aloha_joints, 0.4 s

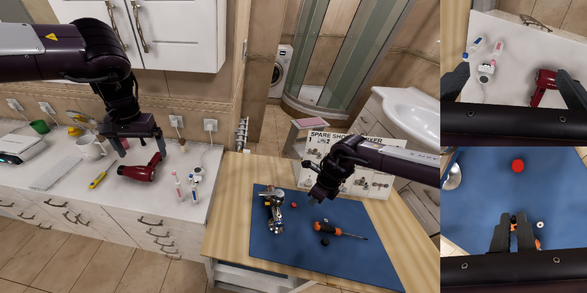R joints 101 60 -123 92 -66 5 -99, 479 -373 136, 0 0 -100, 65 -76 0, 8. L joints 144 35 -133 101 -76 39 144, 486 225 401, 0 0 -100, 0 100 0, 110. Torso joints 833. Base. Camera 140 -1 731, 75 0 -66, 0 -100 0
[2.506, 0.615, -2.319, 1.755, -1.331, 0.686, 2.509, 1.00, 1.768, 1.051, -2.153, 1.607, -1.154, 0.079, -1.733, 0.07, 0.833, 0.000, 0.000, 0.000]

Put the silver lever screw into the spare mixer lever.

[2.507, 0.615, -2.319, 1.756, -1.331, 0.686, 2.510, 1.00, 1.872, 0.903, -2.132, 1.673, -1.227, 0.148, -2.275, 0.00, 0.832, 0.000, 0.000, 0.000]
